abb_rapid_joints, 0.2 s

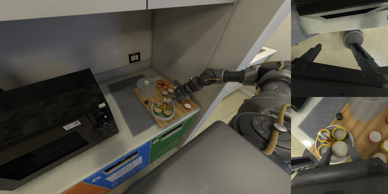R joints 85 84 -111 107 -33 9 -117, 458 -461 1022, 39 44 -81, 74 -67 0, 51. L joints 154 50 -123 136 -76 40 150, 350 330 1313, 0 0 -100, -34 -94 0, 110. Torso joints 888. Base. Head -32 46. Camera 119 -43 1585, 59 -37 -72, -53 -85 0
T_ROB_R: MoveAbsJ [84.9,84.0,-110.7,106.5,-33.3,9.1,-116.7], vmax, fine, tool0;
T_ROB_R: g_MoveTo 50.8;
T_ROB_L: MoveAbsJ [153.9,49.8,-122.9,136.1,-75.9,40.2,149.6], vmax, fine, tool0;
T_ROB_L: g_MoveTo 110.0;
Set_torso [887.7];
Set_base [0.0,0.0,0.0];
Set_head [-31.9,46.0];

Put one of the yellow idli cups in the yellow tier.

T_ROB_R: MoveAbsJ [84.0,83.6,-111.1,106.3,-32.1,8.8,-116.8], vmax, fine, tool0;
T_ROB_R: g_MoveTo 47.5;
